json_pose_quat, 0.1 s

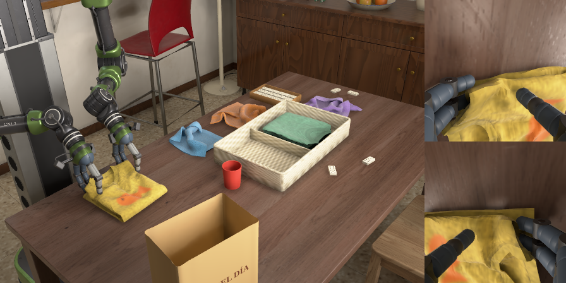R 359 -78 51, 25 0 -97, -97 0 -25, 48, tips 0 -33 145, 12 32 146, -12 32 147. L 359 72 52, 25 0 -97, 97 1 25, 49, tips 0 34 145, 12 -32 146, -12 -32 146. Base. Camera 1406 -639 864, -59 63 -51, 74 67 -4
{"right": {"position": [0.359, -0.078, 0.051], "rotation": [0.091, -0.702, 0.701, -0.090], "gripper": 0.048, "thumb": [0.000, -0.033, 0.145], "index": [0.012, 0.032, 0.146], "middle": [-0.012, 0.032, 0.147]}, "left": {"position": [0.359, 0.072, 0.052], "rotation": [0.091, 0.699, 0.704, 0.090], "gripper": 0.049, "thumb": [0.000, 0.034, 0.145], "index": [0.012, -0.032, 0.146], "middle": [-0.012, -0.032, 0.146]}, "base": [0.000, 0.000, 0.000]}

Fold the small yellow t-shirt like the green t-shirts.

{"right": {"position": [0.360, -0.078, 0.052], "rotation": [0.076, -0.704, 0.702, -0.073], "gripper": 0.049, "thumb": [0.000, -0.034, 0.146], "index": [0.012, 0.033, 0.147], "middle": [-0.012, 0.033, 0.146]}, "left": {"position": [0.360, 0.072, 0.052], "rotation": [0.076, 0.701, 0.705, 0.075], "gripper": 0.048, "index": [0.012, -0.033, 0.146], "middle": [-0.012, -0.032, 0.147]}}
